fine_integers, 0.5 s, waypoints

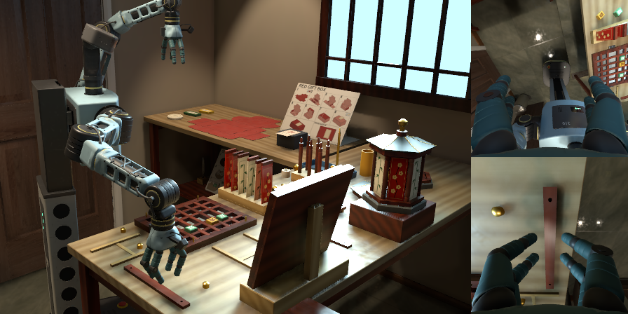R 56 -732 63, 1 1 -100, -95 -31 -1, 35, tips 18 -26 131, 19 26 131, -19 25 131, -19 -25 131. L 395 113 504, 0 0 -100, 0 -100 0, 112, tips 19 66 131, 19 -66 131, -19 -66 131, -19 66 131. Base. Camera -323 -1882 765, 43 85 -30, 89 -45 2
5600,-73198,6298,-25333,18323,-14,3517,1832,-2575,13074,1857,2562,13075,-1857,2519,13108,-1857,-2536,13120,39514,11326,50350,-31407,12,20,11170,1859,6610,13104,1857,-6608,13104,-1857,-6608,13104,-1857,6614,13101,0,0,0

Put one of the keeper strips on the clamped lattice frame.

5585,-73308,1694,-25343,18499,-66,3549,1830,-2556,13070,1857,2598,13064,-1857,2528,13102,-1857,-2550,13143,39548,11349,50327,-31404,12,12,11170,1859,6610,13104,1857,-6608,13104,-1857,-6608,13104,-1857,6614,13101,-18,-4,-2
